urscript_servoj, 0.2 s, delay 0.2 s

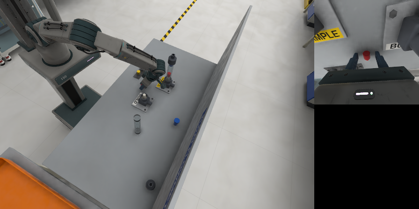R joints 2 63 39 81 -28 69 -141, 539 215 867, -38 -1 -93, 5 -100 0, 52. Torso joints 572. Camera 912 -282 1664, -24 46 -85, 81 58 9
servoj([0.0373, 1.1069, 0.6871, 1.4060, -0.4920, 1.2009, -2.4679])
rq_move(135)
set_torso([0.572])

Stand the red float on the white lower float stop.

servoj([0.0375, 1.1053, 0.6875, 1.4064, -0.4915, 1.2019, -2.4678])
rq_move(223)
